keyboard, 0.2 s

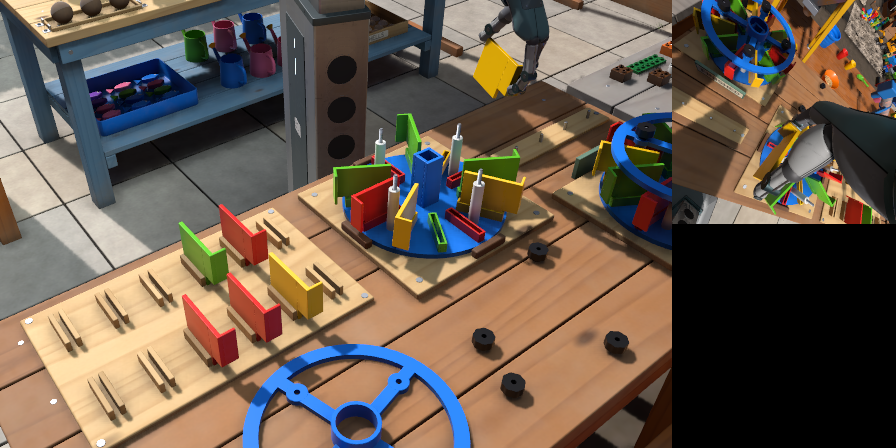R 252 491 979, -23 92 33, 40 39 -83, 89, tips 15 -7 124, 21 97 127, 4 96 127. Base. Camera 680, 0 64 77, 100 0 0

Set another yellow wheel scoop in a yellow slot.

> a10 f1 s3 i3 q17 j4 x15
